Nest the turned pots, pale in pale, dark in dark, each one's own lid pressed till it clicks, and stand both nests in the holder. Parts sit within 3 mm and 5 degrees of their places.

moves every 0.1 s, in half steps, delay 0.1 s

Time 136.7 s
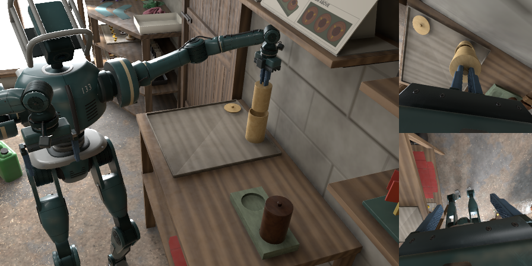C535 R413670441499600501416500446110e339629433 L578684598500600500555500417013e506650601

L498532504e494514515
L498532502e494510513
L498542500e492514515
L500554498e492512515
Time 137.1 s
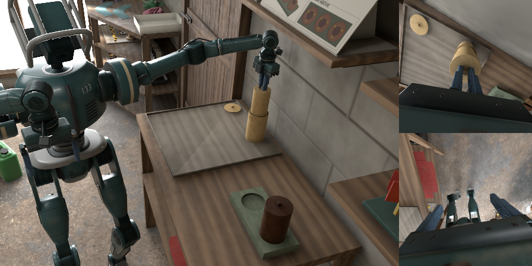C535 R413670442499600501416500446110e339629433 L578691598500600500555500417013e505653604

L500572498498502500500
L498586500
L498594502
L498596502
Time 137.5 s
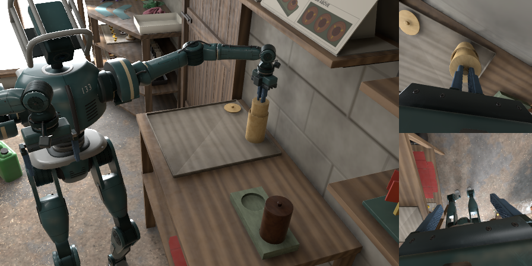C535 R413670442499600501416500446110e339629433 L578709597501600499554499416013e503656607

L498580500
L498560500
L498534502
L500518502502500500510
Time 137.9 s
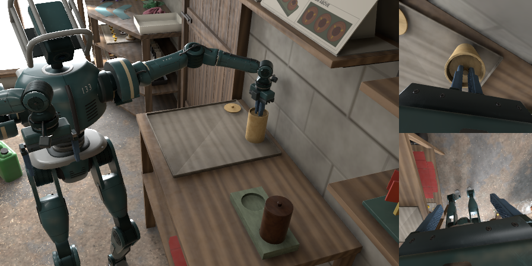C535 R413670442499600501416500446110e339629433 L578722597500600499554499416013e504658607

L500506500500500500507
hold
hold
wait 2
L500490500502500500500
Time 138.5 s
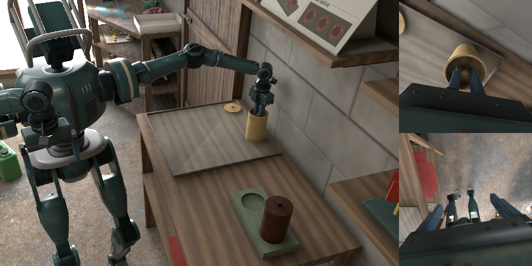C535 R412670442499600501416500446110e339629433 L578723597500600499554499416020e504658607

L500478500
L500460502502500500500
L500448502
L500454500
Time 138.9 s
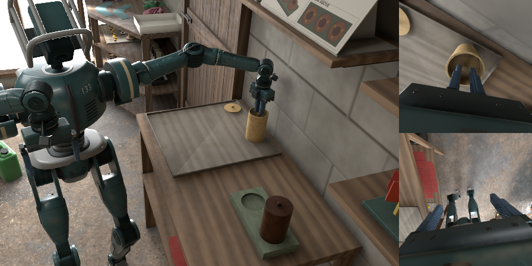C535 R412670442499600501416500446110e339629433 L578716597500600500554500416020e503657607

L500468500
L500486500
L500496500
hold
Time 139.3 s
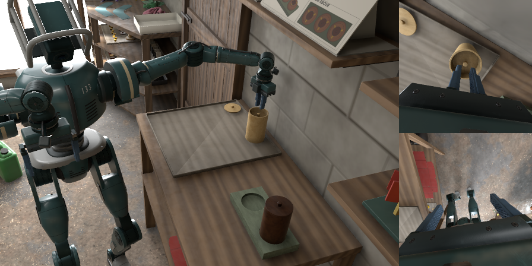C535 R412670442499600501416500446110e339629433 L578711598500600500554500416020e503656607

hold
B496501501
B484504502
B470508504
B463510505
B468509505
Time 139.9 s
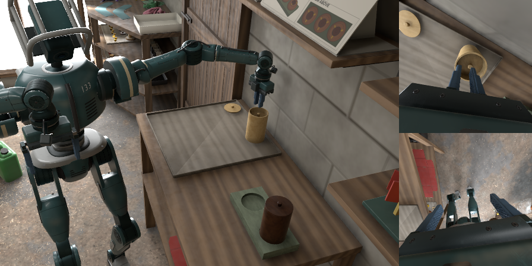C535 R411670449499600501416500445110e337629442 L575712606500600501555500416020e500656618

B483505502
hold
hold
hold
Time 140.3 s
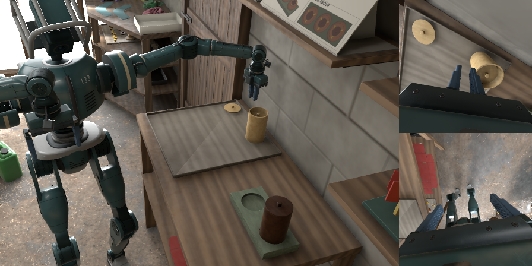C535 R409670456499600500417500445110e336629447 L573712614500600500556500417020e498656623

hold
hold
hold
L494500513500500500504
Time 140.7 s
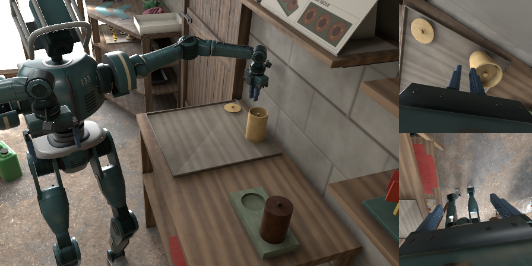C535 R409670456499600501417500445110e337629446 L573712614500600500555500417020e498656623

L488502533
L479502558
L471506577
L467524587
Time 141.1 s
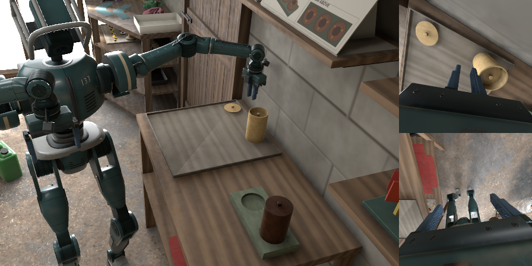C535 R409670456499600501417500445110e337629446 L570712622500600500555500417024e494652627

L468544585
L471560577
L473566573
L475568572
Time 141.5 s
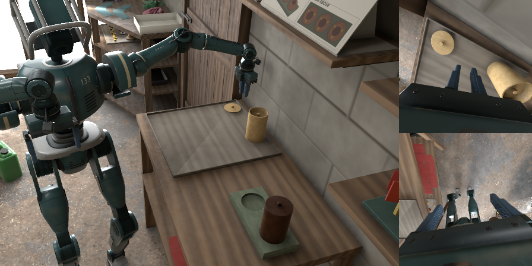C535 R409670456499600501417500445110e336629446 L564722639500600500555500417024e490652631

L473568569
L474570567
L476568562502502502500
L485556544
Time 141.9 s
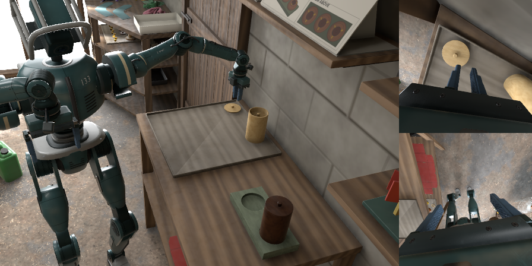C535 R409670456499600501417500445110e336629446 L558737653500600500556499417024e491659632

L491542527
L494526513
L497514508
hold
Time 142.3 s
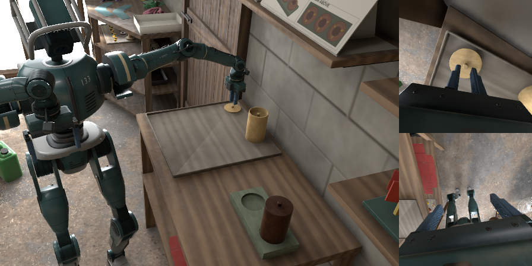C535 R409670456499600501417500445110e336629446 L557745658500600500555500416024e493663630

hold
hold
hold
hold
L500514498
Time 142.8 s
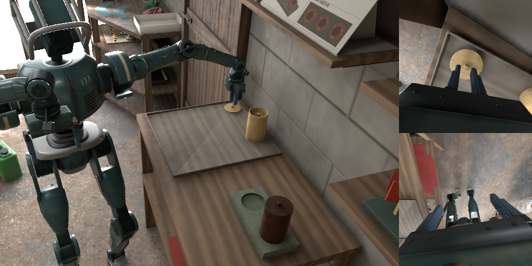C535 R409670456499600501417500445110e337629446 L557745659500600500555500416024e493663630

L502526496
L502528496
L502522498
hold
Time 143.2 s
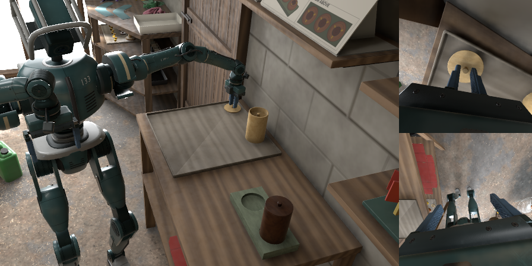C535 R409670456499600501417500445110e337629446 L557750658500600500555500416024e495666628

hold
hold
L500500502500500500476
L500502500
hold
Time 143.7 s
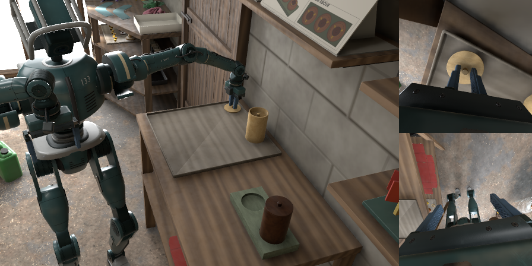C535 R409670456499600501417500445110e337629446 L557750658500600500555500416017e495666628

hold
L500502500
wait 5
L500498500
L500490500498500500500
